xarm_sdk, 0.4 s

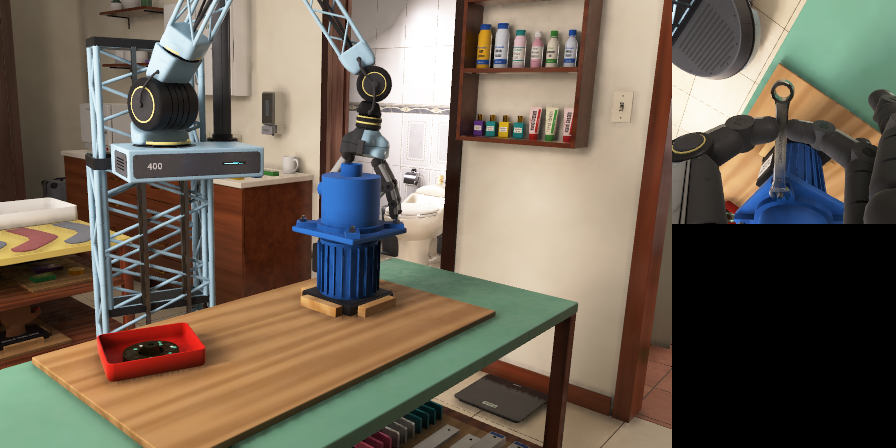R 464 345 990, -7 -9 -99, 68 72 -11, 4, tips 0 -17 158, 30 95 176, 0 11 160, -30 94 176. Base. Camera 1688 -441 1240, -84 50 -21, 51 86 2
arm.set_servo_cartesian([463.9, 345.5, 989.7, -173.7, 0.8, 136.6])
arm.set_gripper_position(25)
arm.move_thumb(0.0, -16.8, 158.4)
arm.move_index(30.3, 95.4, 176.0)
arm.move_middle(0.0, 11.0, 159.7)
arm.move_ring(-30.3, 94.4, 176.1)
base.move(0.0, 0.0, 0.0)

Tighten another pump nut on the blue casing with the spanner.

arm.set_servo_cartesian([479.3, 362.0, 990.9, -174.1, 0.7, 126.6])
arm.set_gripper_position(0)
arm.move_thumb(0.0, -9.1, 154.0)
arm.move_index(30.3, 94.4, 176.0)
arm.move_middle(0.0, 4.0, 155.7)
arm.move_ring(-30.3, 94.4, 176.0)
